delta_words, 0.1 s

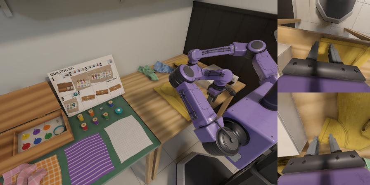R 387 670 896, 0 100 0, -84 0 -54, 34. L 468 670 642, 0 100 0, -84 0 -54, 34. Base. Camera 717, -1 67 74, 100 2 0

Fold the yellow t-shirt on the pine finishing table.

R right 3 down 29 away 4 tipaway 0 L right 4 down 28 away 3 B500500500
